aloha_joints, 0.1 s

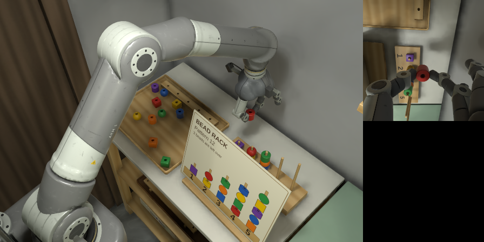R joints -2 39 -13 83 -8 67 -25, 697 -76 185, 5 0 -100, 99 -11 5, 23, tips 0 -26 175, 30 96 176, 0 21 178, -30 96 176. Torso joints 721. Base. Camera -20 -485 1116, 45 45 -77, 67 -74 -5
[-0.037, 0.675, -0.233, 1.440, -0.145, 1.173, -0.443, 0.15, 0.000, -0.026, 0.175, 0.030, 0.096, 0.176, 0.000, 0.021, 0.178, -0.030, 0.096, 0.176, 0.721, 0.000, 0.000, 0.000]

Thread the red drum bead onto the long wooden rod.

[0.056, 0.669, -0.234, 1.440, -0.142, 1.174, -0.537, 0.06, 0.000, -0.017, 0.172, 0.030, 0.095, 0.176, 0.000, 0.007, 0.173, -0.030, 0.095, 0.176, 0.721, 0.000, 0.000, 0.000]
